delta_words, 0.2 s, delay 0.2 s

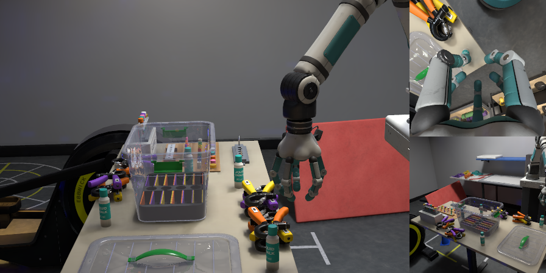R 210 511 1369, 0 100 1, -1 1 -100, 52, tips 0 -34 147, 32 -11 147, 20 27 147, -20 27 147, -32 -10 147. Base. Camera 718, -1 26 97, 100 3 0

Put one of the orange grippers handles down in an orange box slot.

R left 4 down 1 away 4 tipaway 0 open 1i500500500m500500500r500500500l500500500 B560426492
